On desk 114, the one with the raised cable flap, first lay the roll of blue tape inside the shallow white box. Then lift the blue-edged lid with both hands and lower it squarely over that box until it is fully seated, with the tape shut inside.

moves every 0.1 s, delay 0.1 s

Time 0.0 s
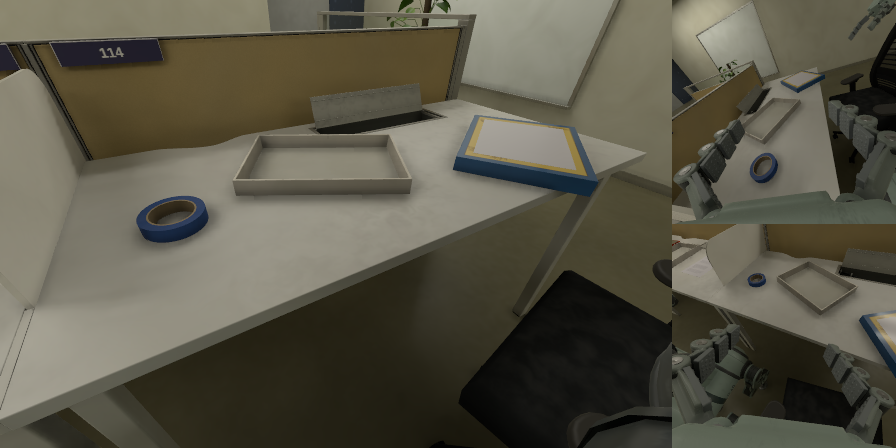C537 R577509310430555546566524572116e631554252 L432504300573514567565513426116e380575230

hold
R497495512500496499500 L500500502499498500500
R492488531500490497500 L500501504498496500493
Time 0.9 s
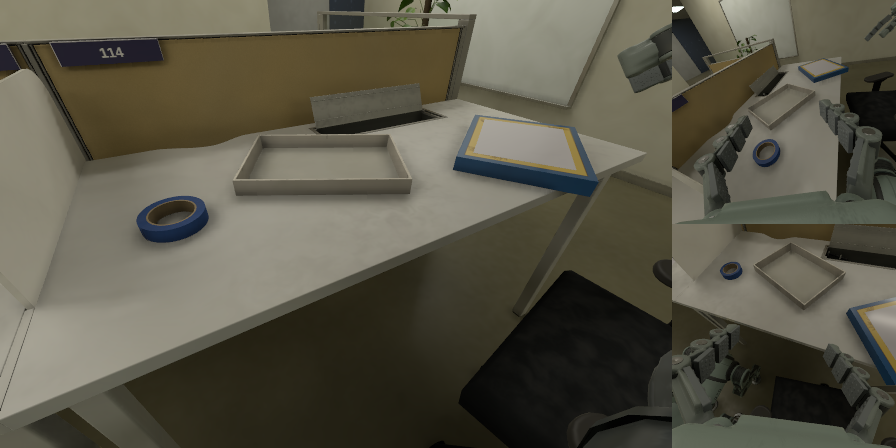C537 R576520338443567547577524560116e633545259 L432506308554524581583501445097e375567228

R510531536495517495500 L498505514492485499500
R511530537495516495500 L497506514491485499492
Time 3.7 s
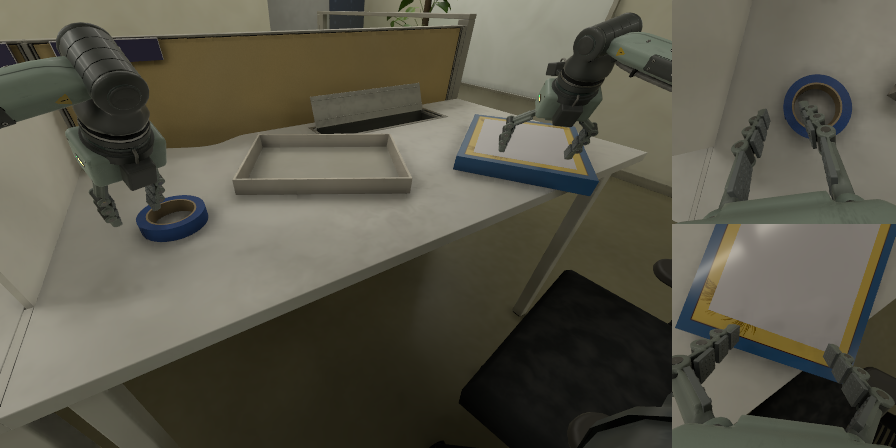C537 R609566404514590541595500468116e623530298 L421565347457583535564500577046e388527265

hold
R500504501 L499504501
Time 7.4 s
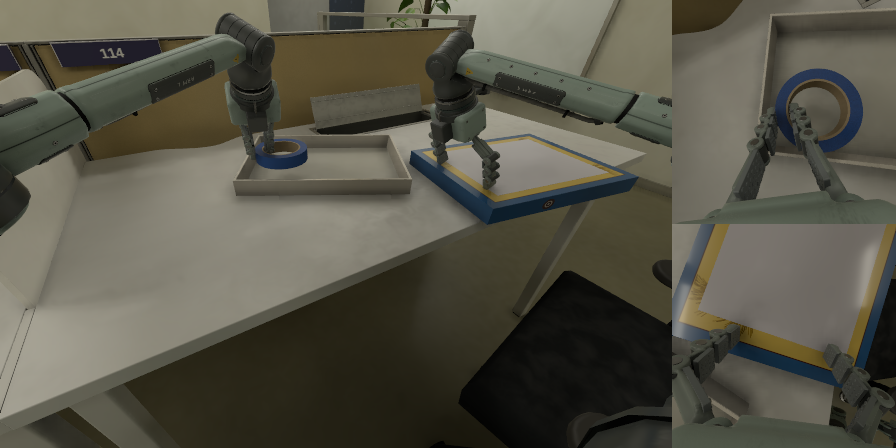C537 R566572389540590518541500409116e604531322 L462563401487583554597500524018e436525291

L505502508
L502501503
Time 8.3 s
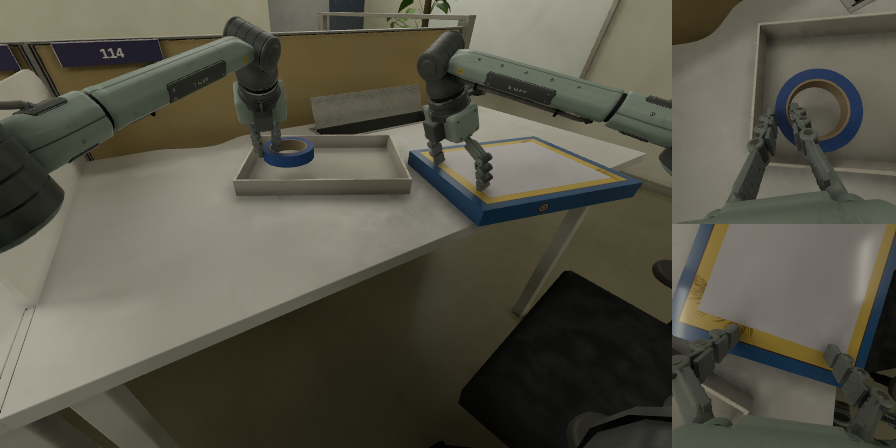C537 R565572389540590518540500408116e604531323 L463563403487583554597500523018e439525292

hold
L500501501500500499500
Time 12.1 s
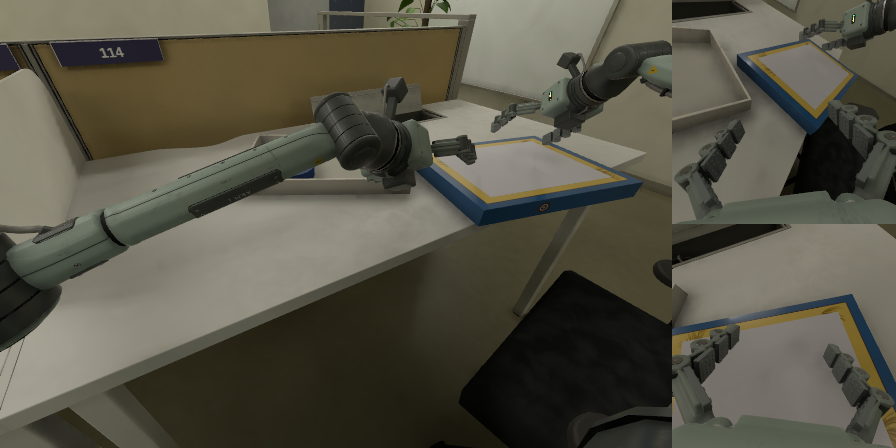C537 R614561420483568571598521503116e627530291 L547557364567541562573448455116e431551288

R541503514505487499500 L535505507507512488500
R537504512504489499500 L530505507506510490500
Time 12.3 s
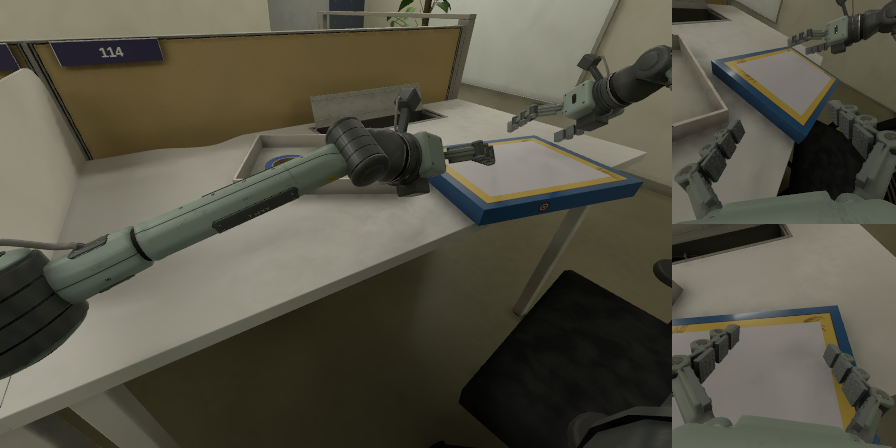C537 R621562422478566572597520512116e625531295 L553558365574533558565446447116e436554288

R528503509504492499500 L522504507505508492500
R520501506503495500500 L515503505504506494500
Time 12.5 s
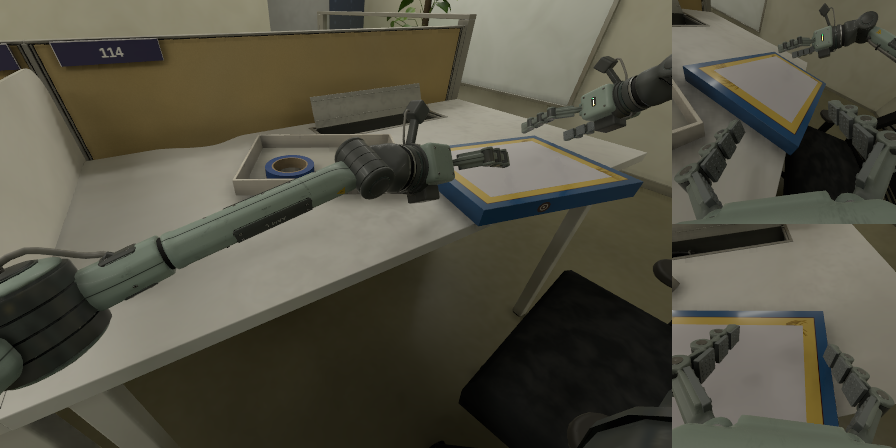C537 R629563425472564572596520520116e622531300 L559559366581525554557443441116e439554289

R512500503502497500500 L507502504
hold
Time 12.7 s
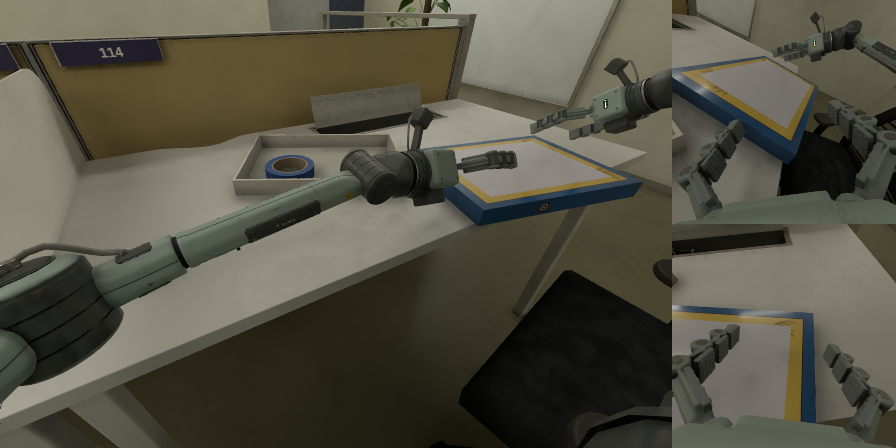C537 R632563426469562572595520524116e621531302 L562560367583521551553443437116e440554289

R501501500500500499500 L500500501500500500500
L499500501
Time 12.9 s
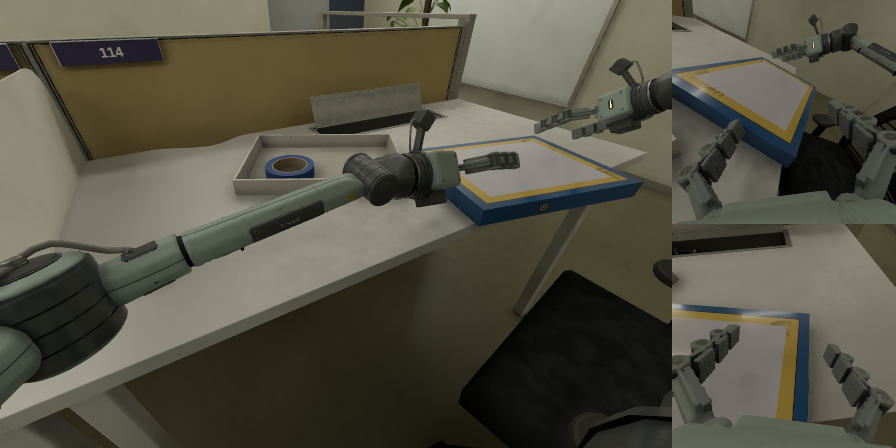C537 R633563426469562572595519525116e621531303 L562560367583520551553443437116e441554289

hold
hold
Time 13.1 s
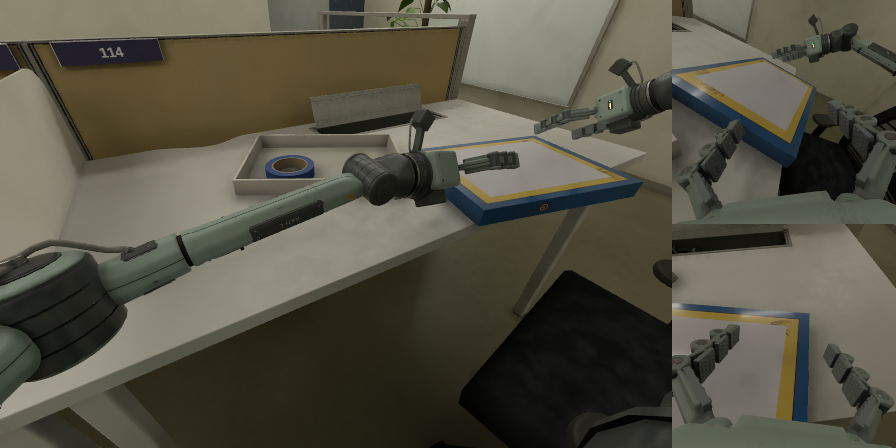C537 R633563426469562572595519525116e621531303 L562560367583520551553443437116e440553289

R499503500 L500503500e500500500
R499509500 L501509500e500502499
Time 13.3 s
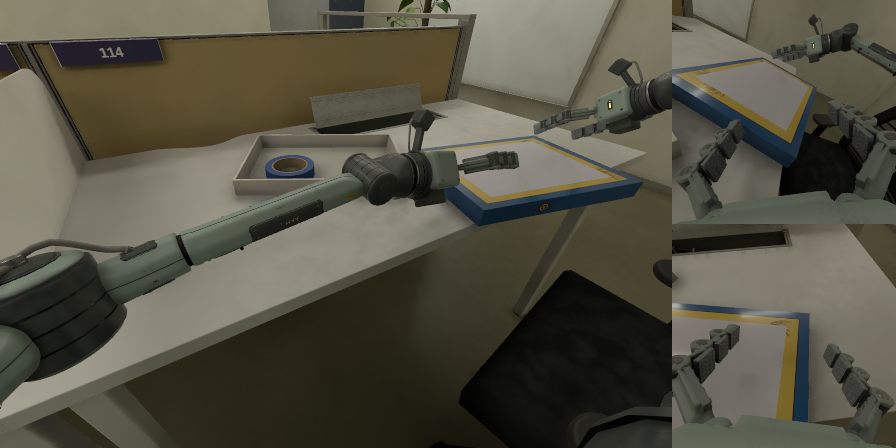C537 R633564426469562572595519525116e621531302 L562560367583521551553443437116e440553289

R498514500 L502514501e503505499
R498517500 L503517501e503507498
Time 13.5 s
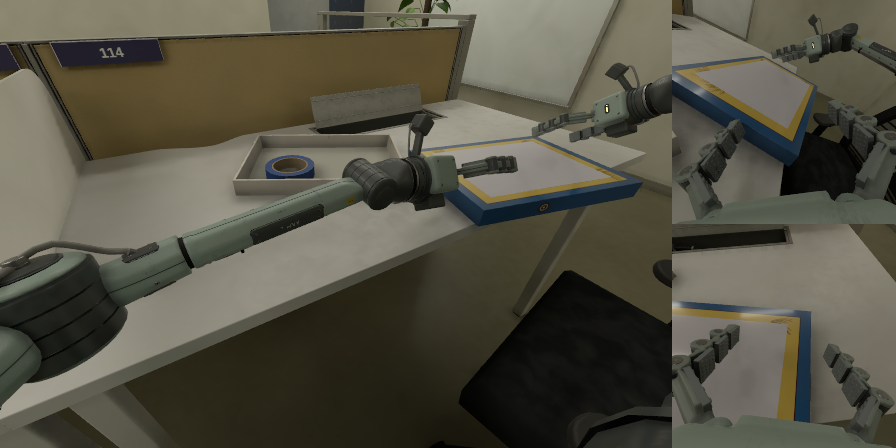C537 R632567426469562572595519525116e621531302 L563563368583521551553443437116e441555289

R498516499 L502516501e503505499
R498514499 L501514501e502504499
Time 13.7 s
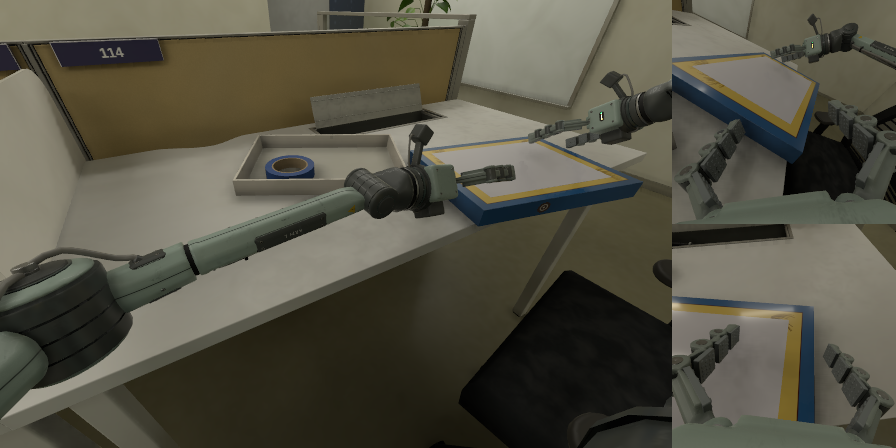C537 R632570426469562572595519525116e621531302 L563567368583520551553443437116e442556289

R496508499 L503508500e503503499
R494503498 L506503501e506501500
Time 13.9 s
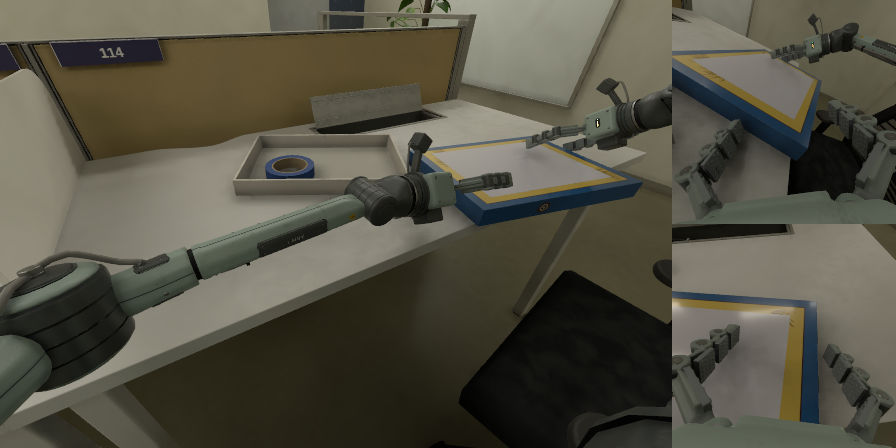C537 R630573425469562572595519525116e622531301 L564569368584520551552443437116e442557288

R494500497 L507501502e507498501
R494500497 L506500503e507497502
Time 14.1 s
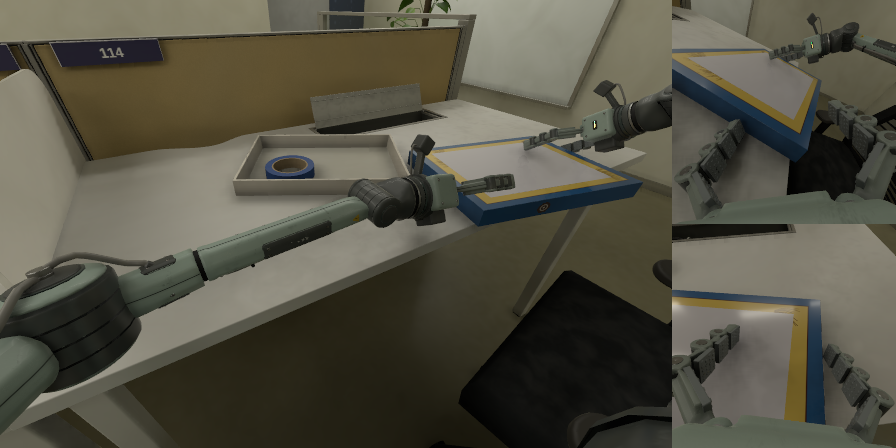C537 R629573425469562572595519524116e622531300 L565569368584520551552443437116e444556289

R494500498 L505500503e506496502
R494500497 L505500503e506496501
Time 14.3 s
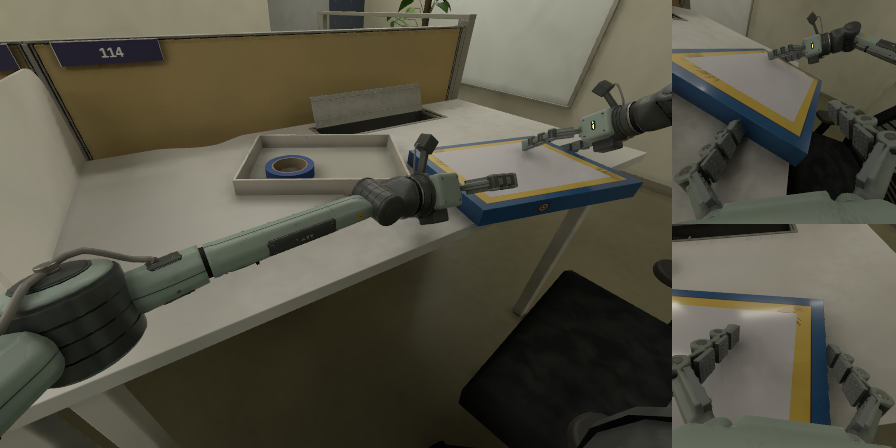C537 R629572424470562572595518524116e623531299 L566569370583521552553443437116e445555289

R493495498 L506494501e505493502
R494487499 L506485499
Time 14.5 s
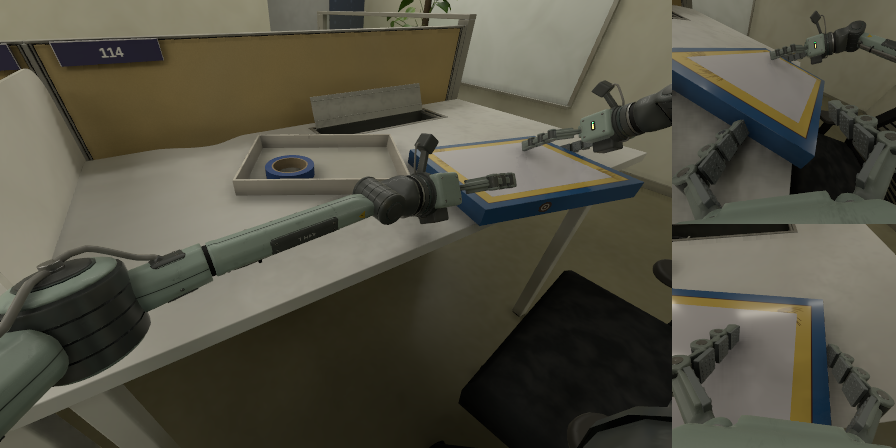C537 R628572424470562572595518524116e623531298 L566569370583521552554443438115e446554289

R495477499 L503476499
R496469500 L503468498501501499500
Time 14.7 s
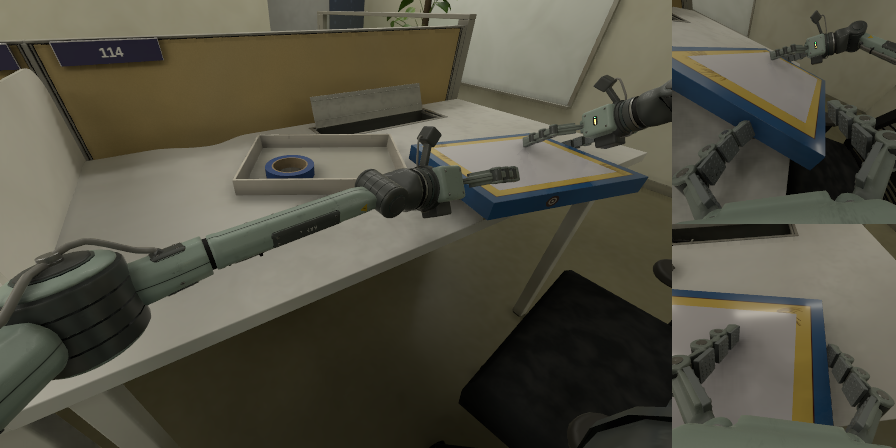C537 R628567424469562572595518525116e624531297 L567564370583522552554443438114e446552290

R487470501499501500500 L493469500501500500500
R473478502499502500500 L478476505500499502500
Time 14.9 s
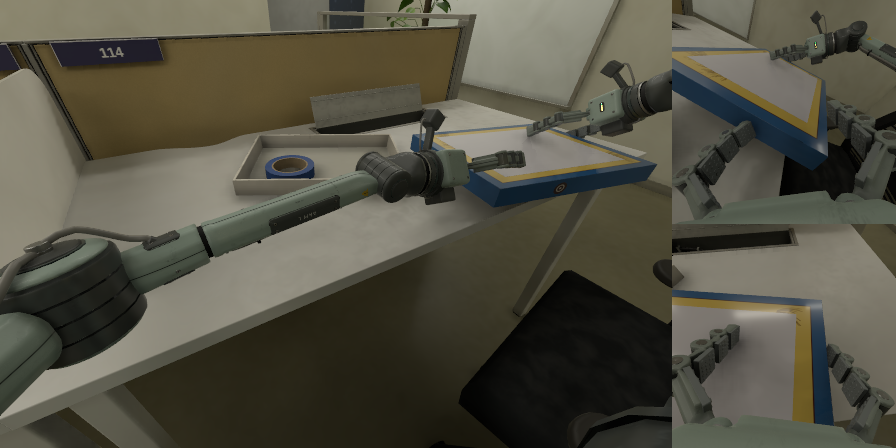C537 R624560424470563572595518524116e623531298 L563557371582522553555443439114e444550290

R462487503500503500500 L465486509500498504500
R458494503500503501500 L461494510500497504500
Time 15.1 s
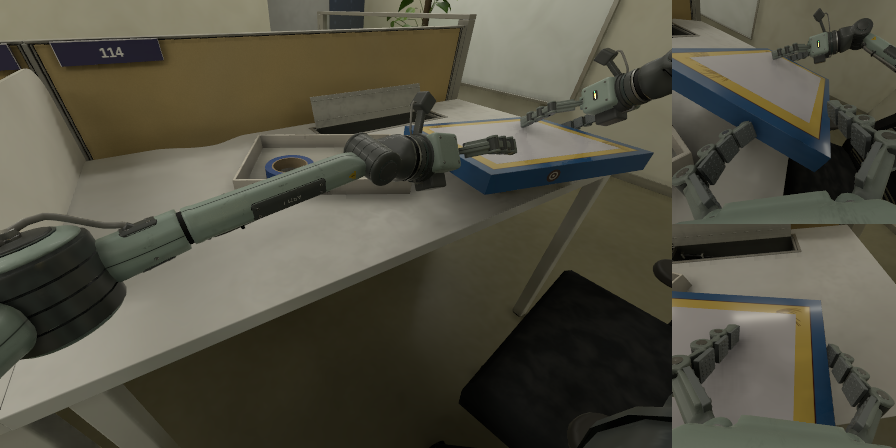C537 R619558425472563573596518522116e624530297 L557555372580525554558445440114e439546290

R455498503500502501500 L459499511499496505500
R454500503500502500500 L458501512499496505500e474488496
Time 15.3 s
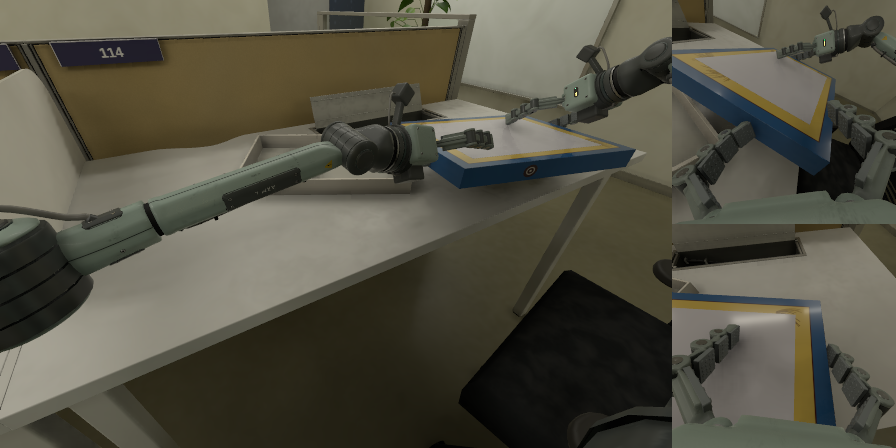C537 R607557426474562574596518519116e624530296 L545555376576530558563447444115e433545289

R454500503500503500500 L457501512499497505500
R454500503500503501500 L457502512499497505500
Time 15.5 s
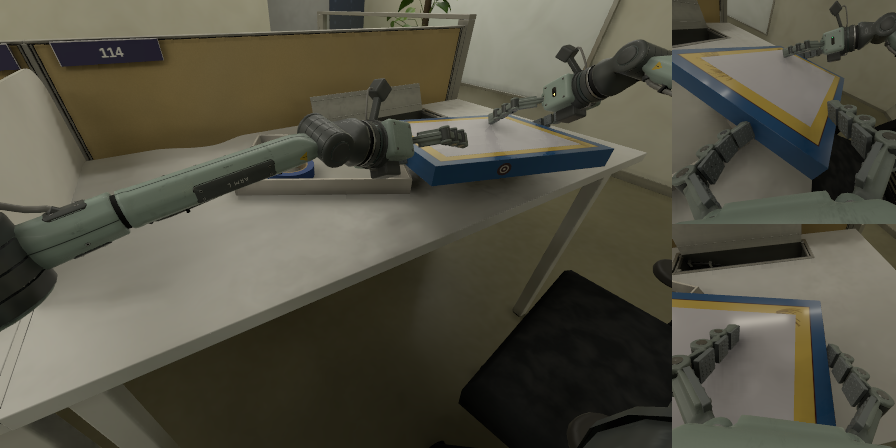C537 R600557426476562574597518517116e624530297 L538555378574533559566449445115e427542288

R453501503500502501500 L458501513500497505500
R453501502500502501500 L459502512500497505500
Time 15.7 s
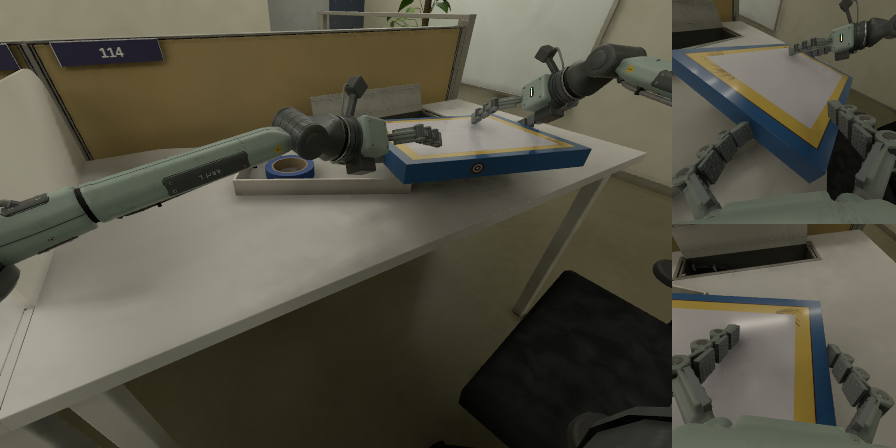C537 R591558427477562575597518515116e623530298 L528556381570536561570451448115e421540287

R453500502500502501500 L459502512499497505500
R453500503499502501500 L459502512499497505500
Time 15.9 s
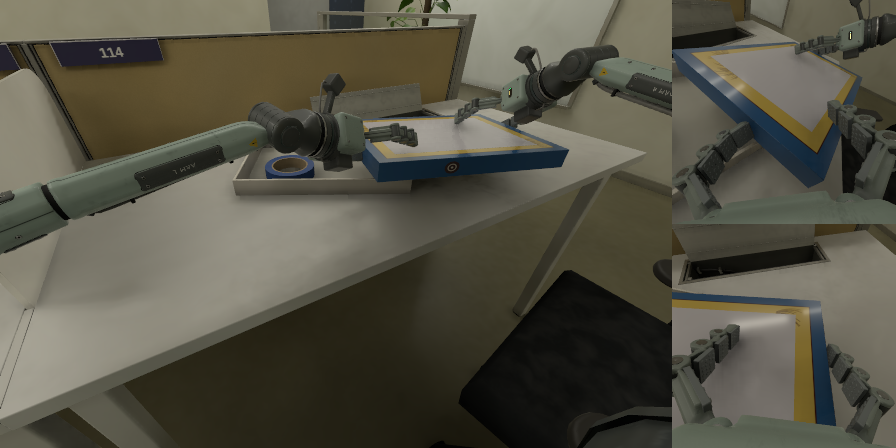C537 R582558428479562576598518513116e622530301 L518556383567539563574454451115e417539285

R452501503499503501500 L459502512500497505500
R452502502500503501500 L459503512500497505500
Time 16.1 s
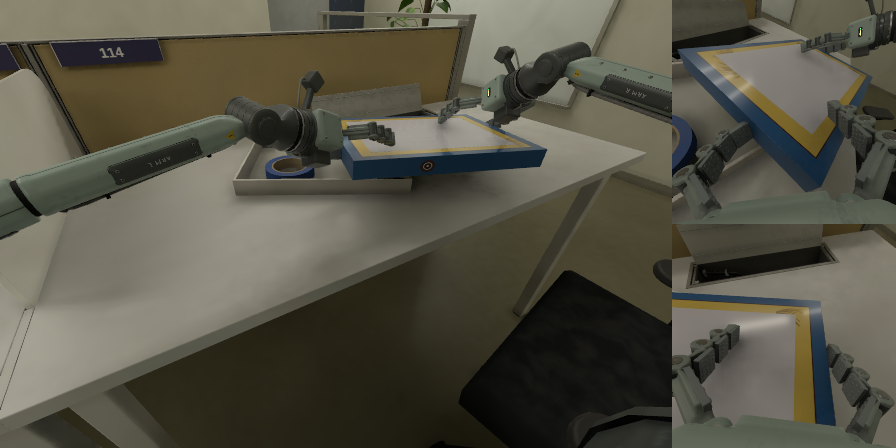C537 R573558428481563576598518510116e619531305 L509557386563543565577457453115e413538283

R453501502500502501500 L459503513500497505500
R453501502500502501500 L459503513500497505500
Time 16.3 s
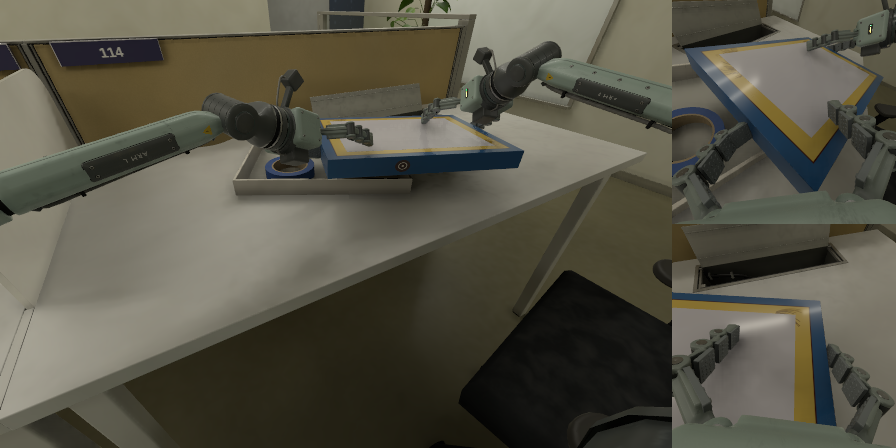C537 R563559429482562576598518508116e616532309 L499558389559545567580460456115e410537282

R452502502500503501500 L459504513499496505500
R452502502500503501500 L460504512500496505500
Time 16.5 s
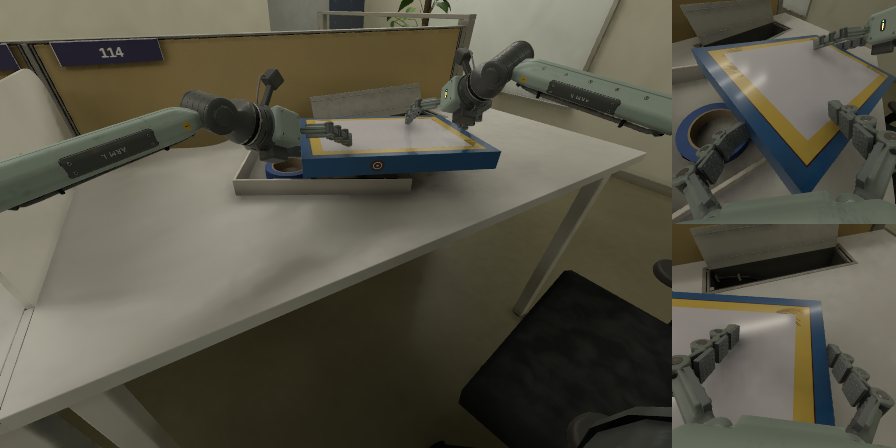C537 R554559430484562577598518506116e612533314 L489559392554548569584463460116e407536280

R452502502500502501500 L460504512500497505500
R452502502500502501500 L460505513500498505500
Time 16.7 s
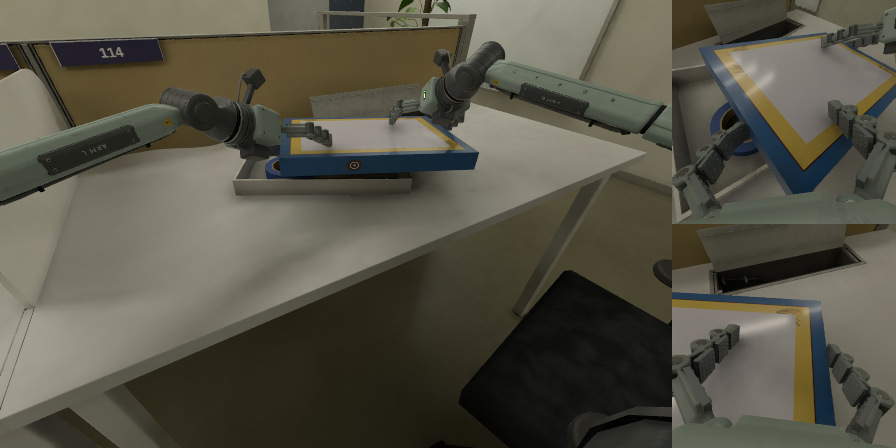C537 R545560431486562577598517504116e608534319 L479560394550551570586466463116e405536279

R454502502500503502500e476490522 L463504513500498505500e498502500
R457502501 L467504511500497504500e497497499
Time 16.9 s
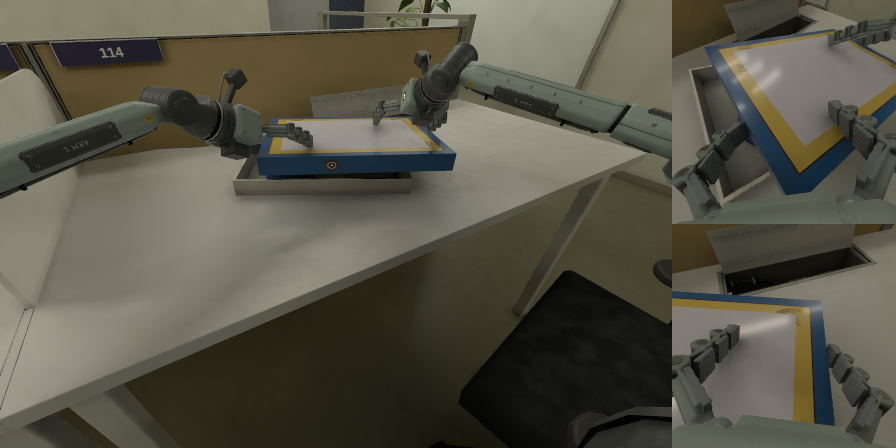C537 R536561431488562577598518501116e603533323 L470561397546553571589470465116e403536278

R464499500500501501500 L475503508500498503500
R472501500499501501500 L484502506500499503500
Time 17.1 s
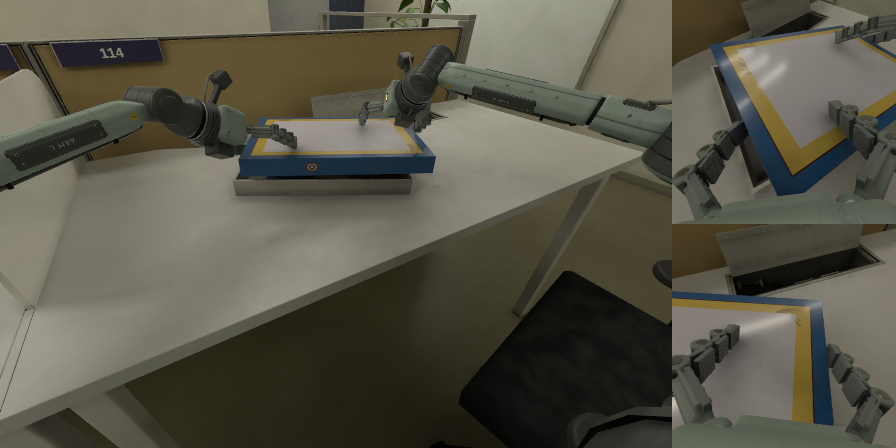C537 R529561432489562578598518500116e598532327 L462562399542554572591472468116e402535277

R482500500 L493501504
R490499498500500501500
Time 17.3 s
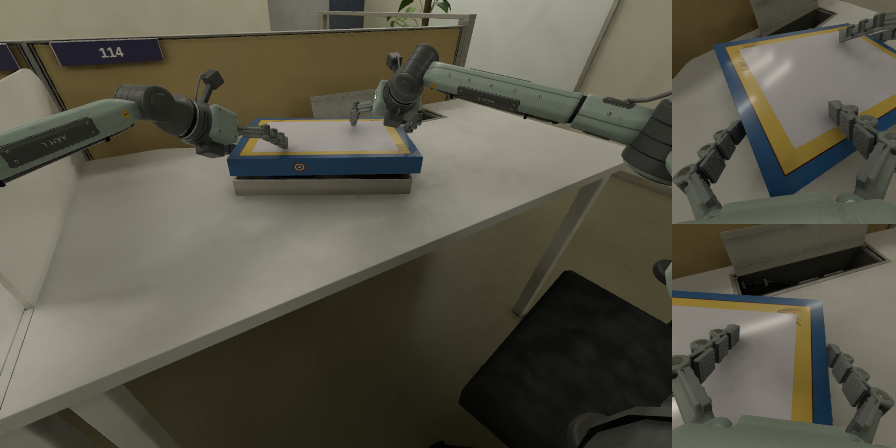C537 R526561432489562577598518499116e596532328 L459562400541555573591474469116e402535277

R494499498
hold
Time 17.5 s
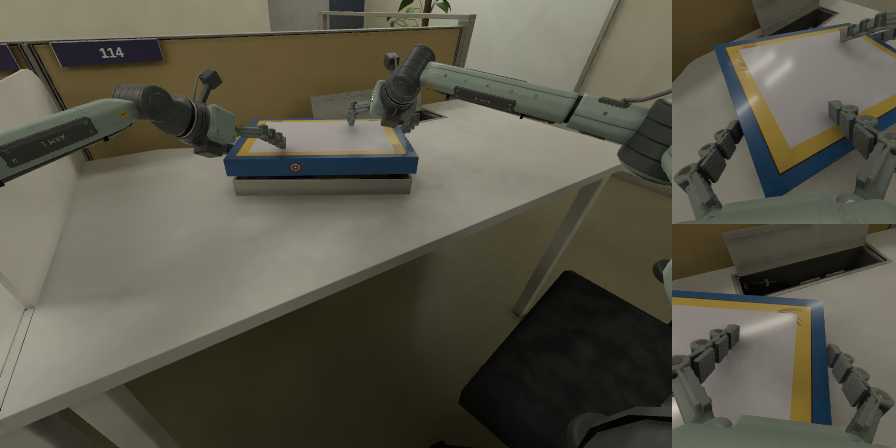C537 R525561432489562578598518499116e596532329 L459562400541555573591474469116e402535277

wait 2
R496500499 L506500500502502500500
R496502499502500502500 L507503500503502500500
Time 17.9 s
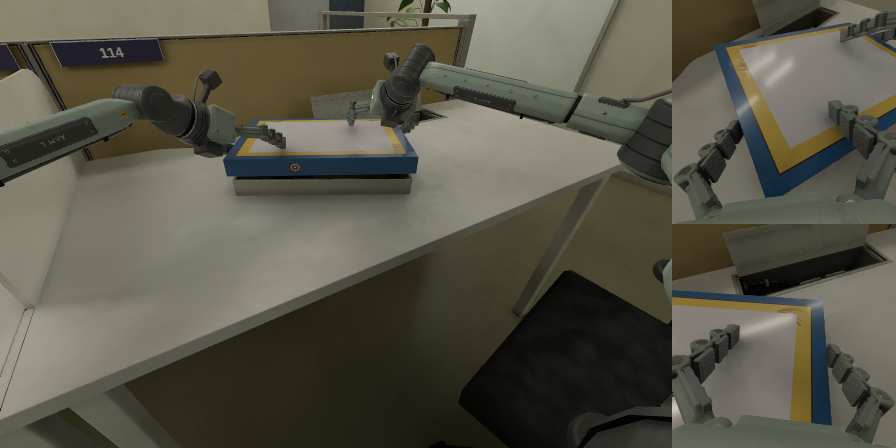C537 R526561432489562578598518499116e596532329 L459562400540555573591475468116e402535277

R496504499 L507505500
R496505499501500501500 L506505500
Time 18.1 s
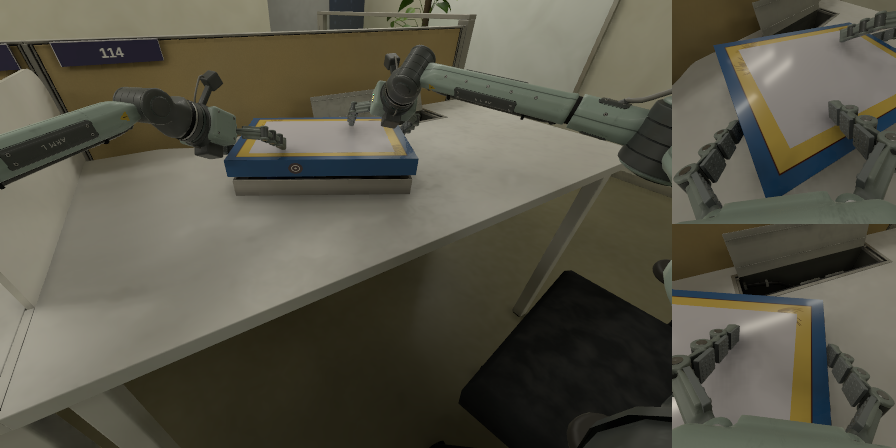C537 R526562432489561579598519499116e597532328 L459563400540554574592475468116e402536277

R496504499 L506504500
R496504499 L506505500
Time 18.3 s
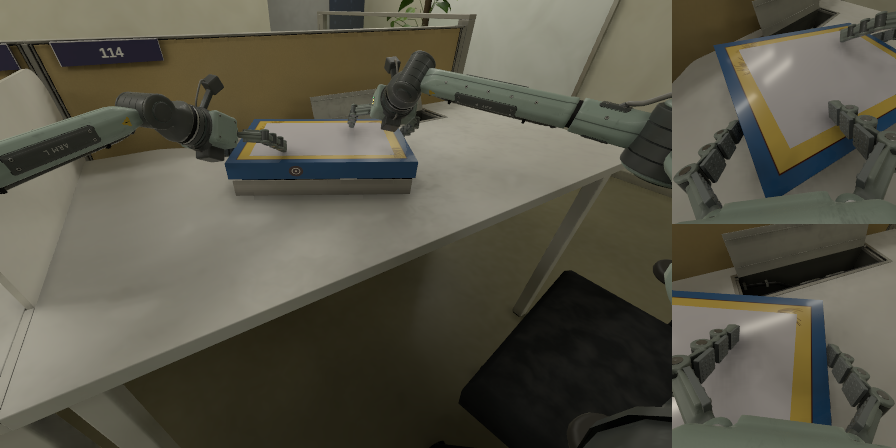C537 R526563432489560579598519499116e597533328 L460564400540554574591475468116e402537277

R496505499 L506505500
R496506499 L506505500
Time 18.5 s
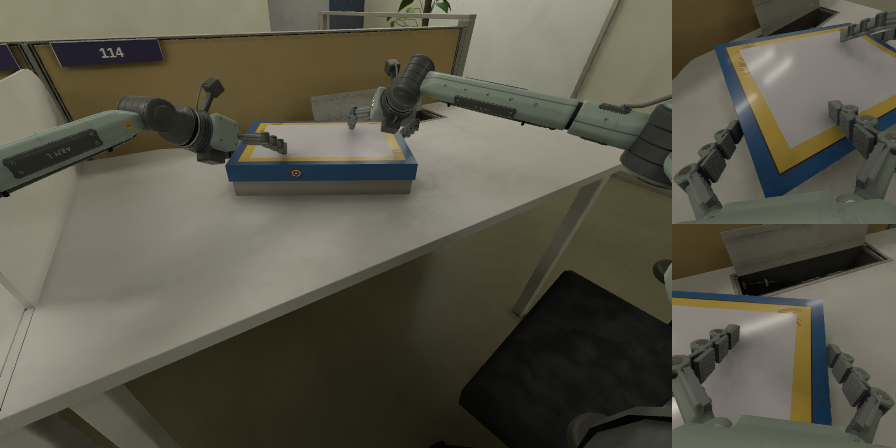C537 R526564432489560579598519499116e597533328 L460566400540554574591475468116e402537277

R495505499 L506505500
R495505499 L506505499
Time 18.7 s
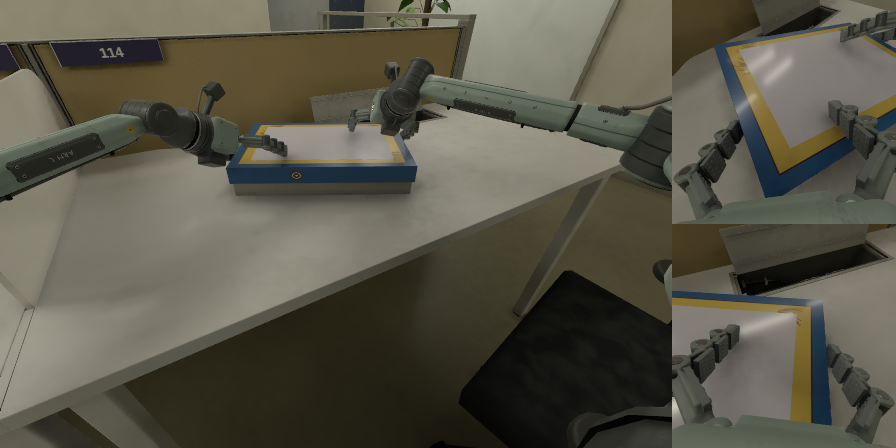C537 R526566432489560579598519499116e597533328 L460567401540554574591475468116e402538277

R495505499 L506504499
R496505499 L506504500
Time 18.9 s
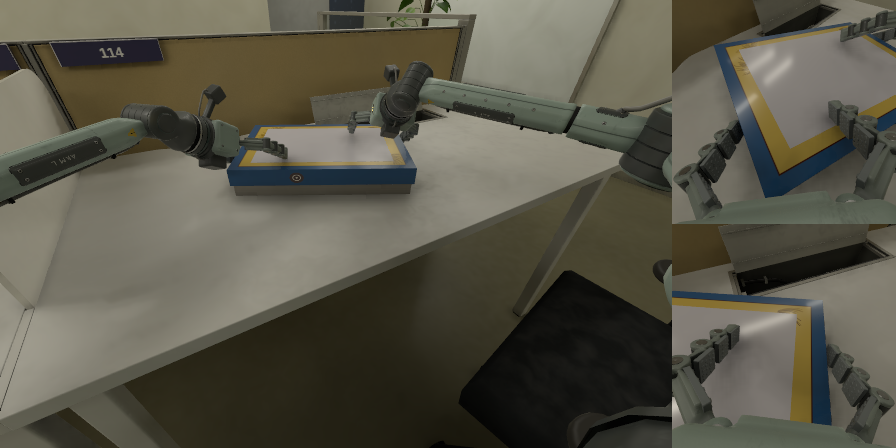C537 R526567432489560579598519499116e597534328 L460568400540554574591475468116e402538277

R496505499 L506505500
R496505499 L506505499
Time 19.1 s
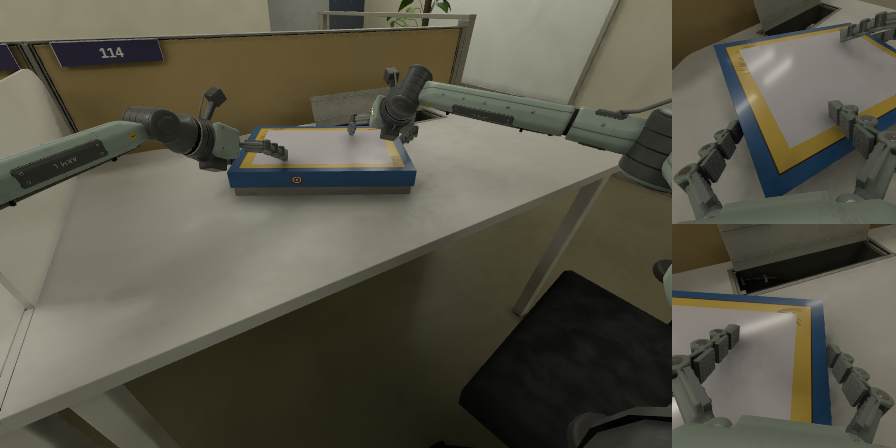C537 R526568432489560579598519499116e597534328 L460569401540554574591475468116e402539277

R495505499 L506505499
R495505499 L506505500
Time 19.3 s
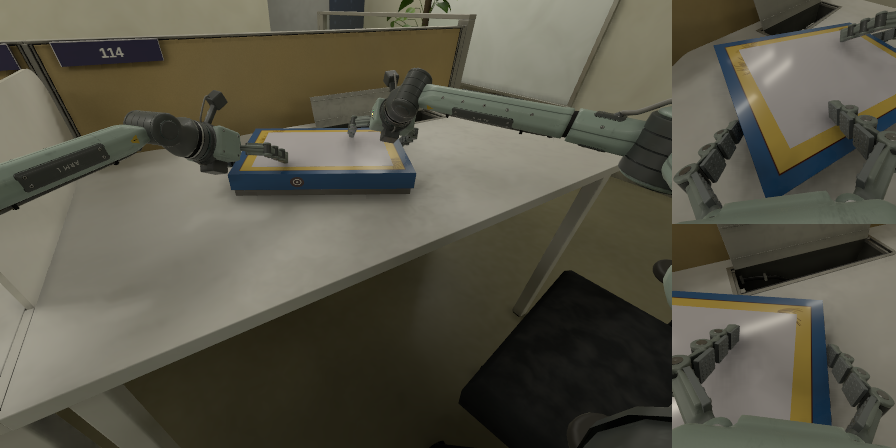C537 R526569432489560579598519499116e597534328 L460571400540554574591475468116e402540277

R495505499 L505505500
R495505499 L506505499
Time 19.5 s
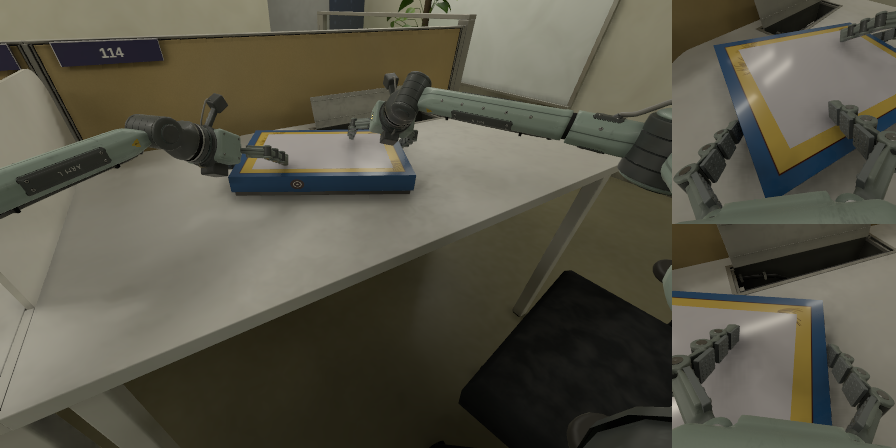C537 R526571432489560579598518499116e597535328 L459572400540554574592475468116e402540277

R495505499 L506505499
R495505499 L507505500
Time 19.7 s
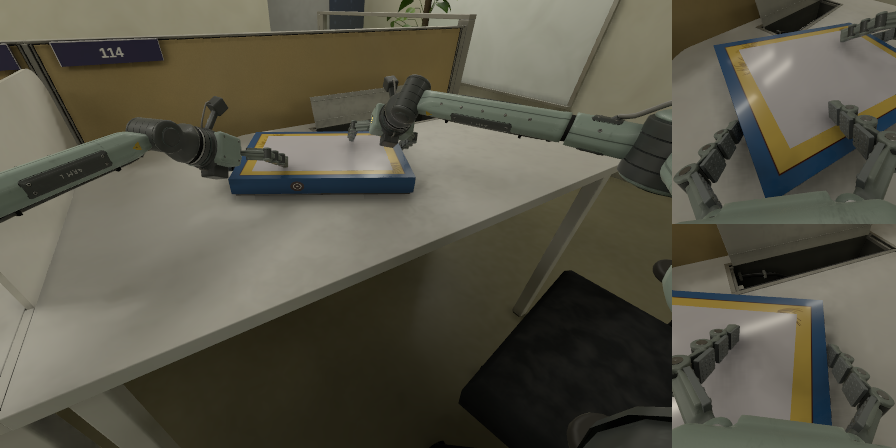C537 R526572432489560579598519499116e597535328 L459573400540554574592475468116e402541276

R495504499 L506504500
hold
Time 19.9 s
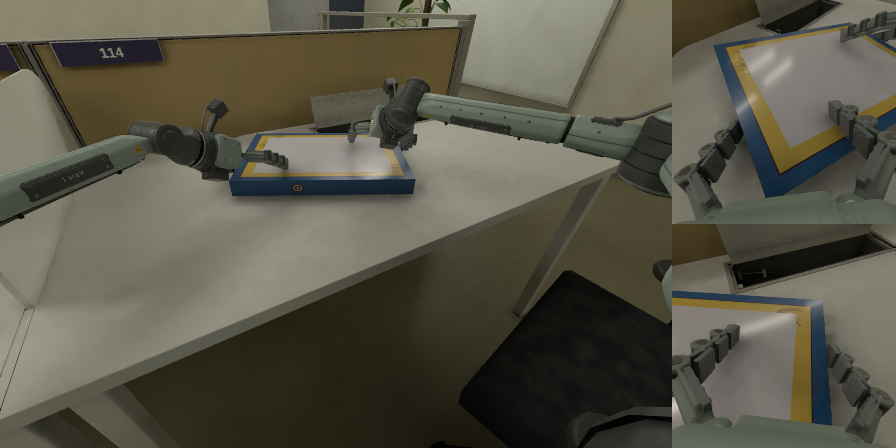C537 R526572432489560579598518499116e597535328 L459574401540554574592476468116e402541277

hold
R501503499 L499502500500502499500
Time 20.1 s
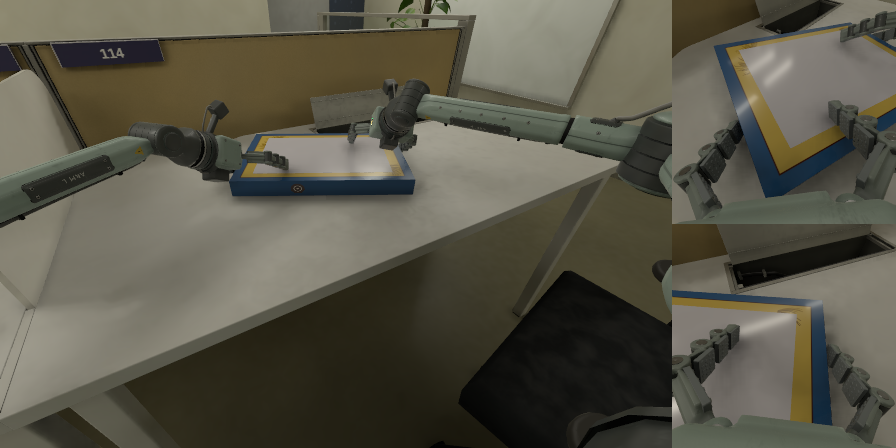C537 R526572432489560579598518499116e597535328 L459574401540553574592476468116e402541277

R507500499 L493499500
R512491500 L488488500
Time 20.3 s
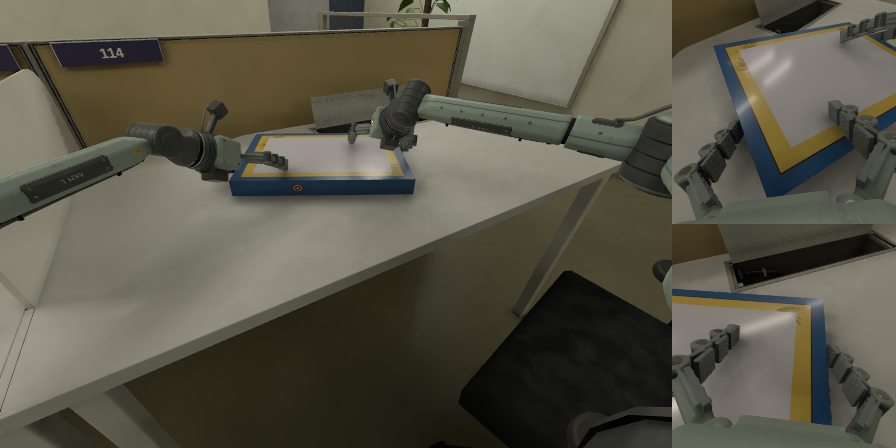C537 R528572432489560579598519499116e598535327 L457573400541553574591475467116e402542276

R512480500 L488474498
R509471498 L492464492
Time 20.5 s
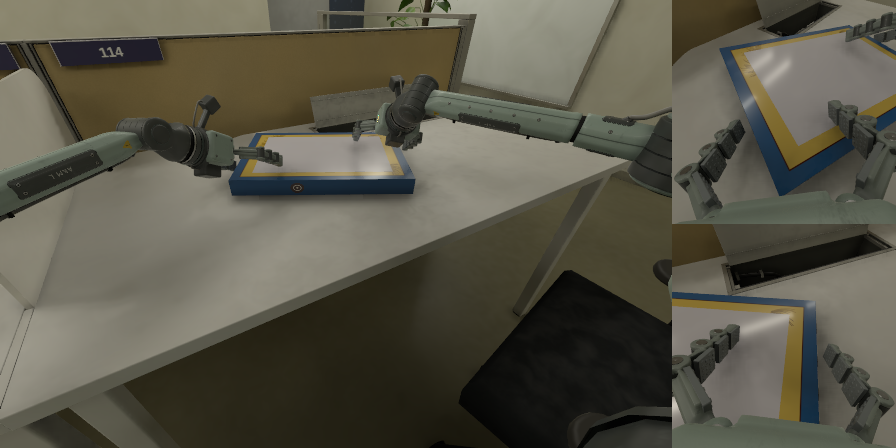C537 R530568432489560579598519499116e600534326 L455568400542553574591475466116e400540275

R507464496 L494461484500500500500
R505461490 L496462474
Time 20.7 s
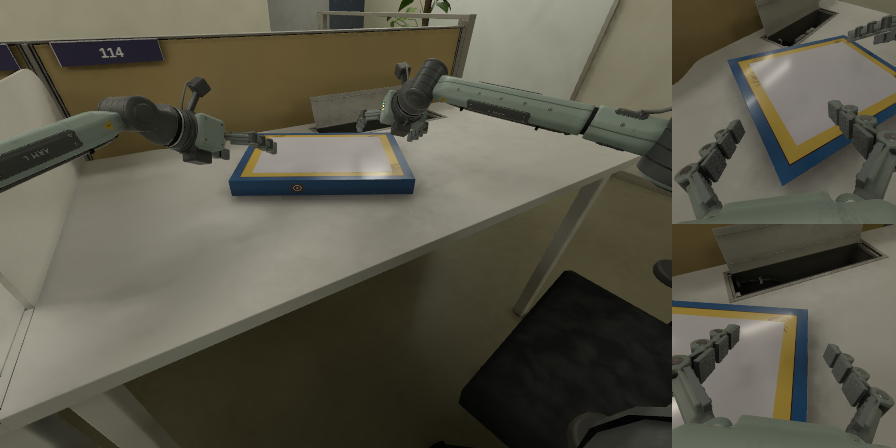C537 R531561431489560579598519499116e601533325 L454560397542553574591475466116e397535273

R504462484 L498468466
R503469483e507489493 L499474466
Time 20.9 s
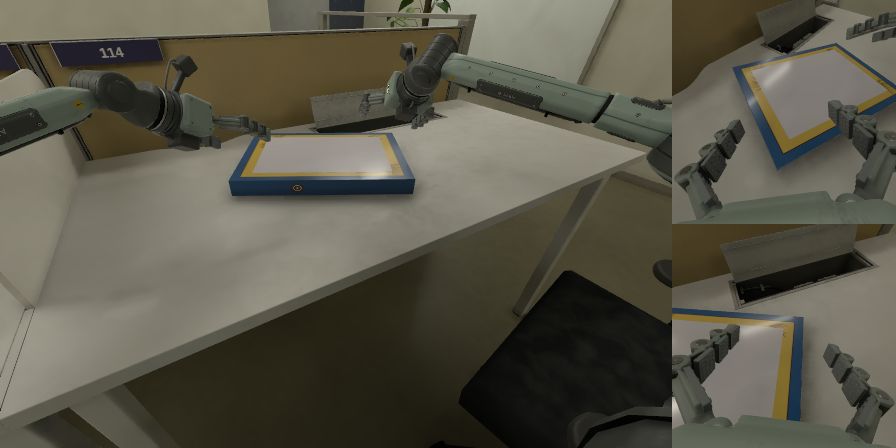C537 R533550426489560579598519499116e602531324 L453551388541553574591475467116e391531268

R502476485 L499479471
R501482489 L499485479
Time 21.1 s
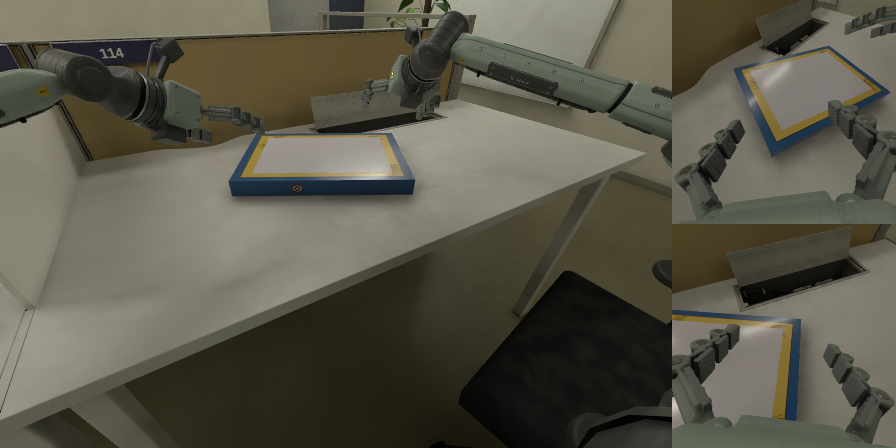C537 R533546423489560579598519499116e604529323 L453547382541553574591475467116e387528264

R501488492 L500490487
L500495494
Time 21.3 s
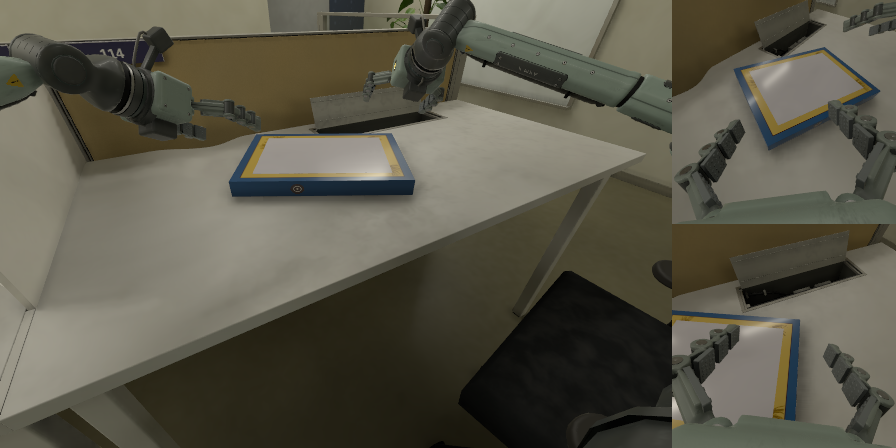C537 R533543422489560579598519499116e604528322 L453545379542553574591475467116e385527262

L500499498
hold
